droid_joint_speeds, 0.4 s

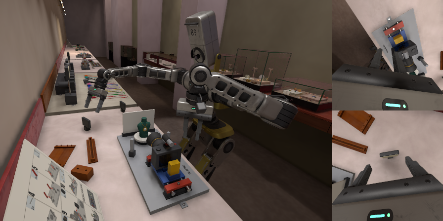R joints 94 38 -92 66 -87 62 -1, 647 -223 949, 42 23 -88, 48 -88 0, 95. L joints 114 74 -90 103 -78 111 -99, 379 380 1052, 0 0 -100, 76 -65 0, 30. Torso joints 358. Base. Camera 709 805 1354, -43 -82 -38, -89 44 7

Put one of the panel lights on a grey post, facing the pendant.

[-0.11, -0.09, -0.02, -0.16, -0.05, -0.14, 0.04, 0.14, 0.00, 0.00, 0.00, 0.00, 0.00, 0.00, 0.00, 0.72, 0.000, 0.000, 0.000, 0.000]
